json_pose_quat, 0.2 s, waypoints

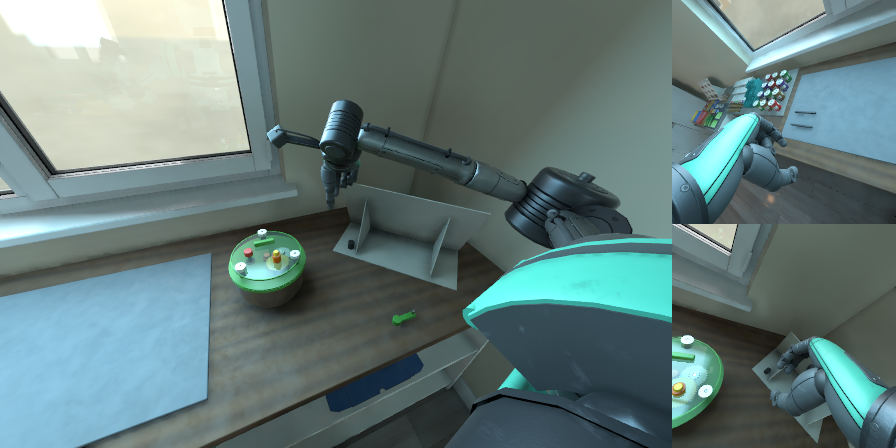R 495 -323 320, 9 -2 -100, 78 -63 8, 33, tips 15 23 124, 24 71 125, 6 71 125, -10 40 66, -22 39 60. L 390 428 352, 0 -1 -100, -86 -51 1, 21, tips 15 -22 125, 15 -72 125, 7 -43 74, -10 -40 66, -22 -39 60. Base. Head -35 35. Camera 97 -50 611, 64 -47 -61, -57 -82 3
{"right": {"position": [0.495, -0.323, 0.320], "rotation": [0.029, 0.901, 0.432, 0.035], "gripper": 0.033, "thumb": [0.015, 0.023, 0.124], "index": [0.024, 0.071, 0.125], "middle": [0.006, 0.071, 0.125], "ring": [-0.010, 0.040, 0.066], "little": [-0.022, 0.039, 0.060]}, "left": {"position": [0.390, 0.428, 0.352], "rotation": [0.003, 0.868, -0.497, 0.000], "gripper": 0.021, "thumb": [0.015, -0.022, 0.125], "index": [0.015, -0.072, 0.125], "middle": [0.007, -0.043, 0.074], "ring": [-0.010, -0.040, 0.066], "little": [-0.022, -0.039, 0.060]}, "base": [0.000, 0.000, 0.000], "head": [-0.605, 0.610]}

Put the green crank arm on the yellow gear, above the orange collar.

{"right": {"position": [0.466, -0.355, 0.265], "rotation": [0.028, 0.884, 0.466, 0.030], "gripper": 0.036, "thumb": [0.015, 0.021, 0.124], "index": [0.024, 0.072, 0.125], "middle": [0.006, 0.072, 0.125], "ring": [-0.010, 0.041, 0.065], "little": [-0.021, 0.040, 0.058]}, "left": {"position": [0.389, 0.428, 0.352], "rotation": [0.006, 0.867, -0.498, -0.003], "gripper": 0.020, "index": [0.015, -0.071, 0.125], "middle": [0.006, -0.044, 0.074], "little": [-0.021, -0.039, 0.060]}}
